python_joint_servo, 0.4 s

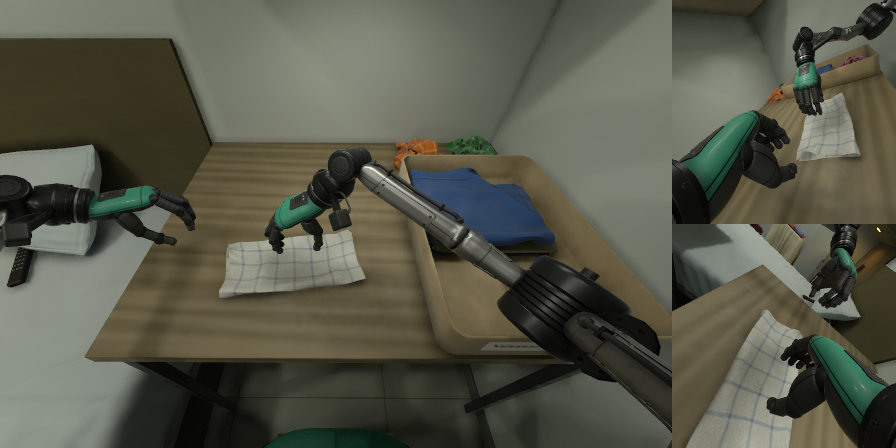R joints 60 14 -56 82 72 -74 -39, 489 80 834, 0 0 -100, -1 100 0, 62, tips 15 8 124, 21 85 125, 4 85 125, -13 86 121, -27 88 109. L joints 21 49 2 86 108 -80 -57, 489 311 880, 2 -48 -88, -52 75 -42, 31, tips 15 -24 124, 21 -70 125, 4 -70 125, -13 -71 122, -27 -72 109. Torso joints 225. Base. Head 0 39. Camera 149 0 1274, 68 0 -74, 0 -100 0
right.servo_j([1.047, 0.238, -0.985, 1.434, 1.254, -1.292, -0.680])
right.gripper.move(0.062)
right.move_thumb(0.015, 0.008, 0.124)
right.move_index(0.021, 0.085, 0.125)
right.move_middle(0.004, 0.085, 0.125)
right.move_ring(-0.013, 0.086, 0.121)
right.move_little(-0.027, 0.088, 0.109)
left.servo_j([0.361, 0.858, 0.032, 1.501, 1.889, -1.398, -0.993])
left.gripper.move(0.031)
left.move_thumb(0.015, -0.024, 0.124)
left.move_index(0.021, -0.070, 0.125)
left.move_middle(0.004, -0.070, 0.125)
left.move_ring(-0.013, -0.071, 0.122)
left.move_little(-0.027, -0.072, 0.109)
torso.move(0.225)
base.move(0.000, 0.000, 0.000)
head.move(0.000, 0.680)

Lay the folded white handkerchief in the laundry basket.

right.servo_j([1.019, 0.188, -1.005, 1.333, 1.293, -1.269, -0.850])
right.gripper.move(0.063)
right.move_index(0.021, 0.086, 0.125)
right.move_little(-0.027, 0.087, 0.109)
